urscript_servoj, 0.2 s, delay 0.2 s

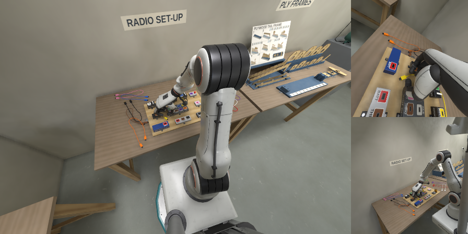R joints 6 21 116 -115 -64 78, 520 85 33, -3 0 -100, 13 99 0, 11, tips 25 44 154, 25 89 157, 9 62 105, -14 57 94, -31 55 85. Torso joints 508. Base. Camera 12 138 714, 57 -14 -81, -25 -97 0
servoj([0.1074, 0.3610, 2.0209, -2.0149, -1.1217, 1.3545])
rq_move(235)
set_thumb([0.025, 0.044, 0.154])
set_index([0.025, 0.089, 0.157])
set_middle([0.009, 0.062, 0.105])
set_ring([-0.014, 0.057, 0.094])
set_little([-0.031, 0.055, 0.085])
set_torso([0.508])
set_base([0.000, 0.000, 0.0000])

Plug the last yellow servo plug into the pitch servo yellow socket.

servoj([0.1072, 0.4010, 2.0512, -1.9945, -1.0678, 1.2744])
set_ring([-0.014, 0.058, 0.093])
set_little([-0.030, 0.055, 0.085])
